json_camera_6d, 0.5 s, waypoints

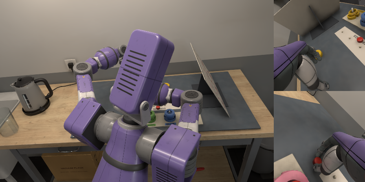R -36 105 1251, 13 79 60, -42 -50 75, 17, tips 15 32 124, 23 63 125, 6 63 125, -10 40 61. L 33 -82 1332, 12 80 59, -99 9 8, 62, tips 15 -8 124, 23 -85 125, 6 -85 125, -10 -40 66. Base. Camera 855, -12 -79 -59
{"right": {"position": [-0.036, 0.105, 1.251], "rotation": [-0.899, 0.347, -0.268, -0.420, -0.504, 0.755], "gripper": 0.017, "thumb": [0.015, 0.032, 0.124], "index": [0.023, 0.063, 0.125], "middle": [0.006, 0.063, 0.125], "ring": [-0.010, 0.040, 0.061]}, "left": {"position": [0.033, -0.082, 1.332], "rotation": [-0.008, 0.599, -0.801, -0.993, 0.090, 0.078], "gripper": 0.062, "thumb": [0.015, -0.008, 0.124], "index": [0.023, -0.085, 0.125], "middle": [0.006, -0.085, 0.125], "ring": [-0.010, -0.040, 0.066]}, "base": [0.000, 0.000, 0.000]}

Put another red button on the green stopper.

{"right": {"position": [-0.020, 0.070, 1.204], "rotation": [-0.899, 0.347, -0.268, -0.420, -0.504, 0.755], "gripper": 0.002, "thumb": [0.016, 0.044, 0.120], "index": [0.023, 0.058, 0.124], "middle": [0.006, 0.058, 0.123], "ring": [-0.010, 0.042, 0.057]}, "left": {"position": [0.033, -0.082, 1.332], "rotation": [-0.008, 0.599, -0.801, -0.993, 0.090, 0.078], "gripper": 0.062, "thumb": [0.015, -0.008, 0.124], "index": [0.023, -0.085, 0.125], "middle": [0.006, -0.085, 0.125], "ring": [-0.010, -0.040, 0.066]}, "base": [0.000, 0.000, 0.000]}
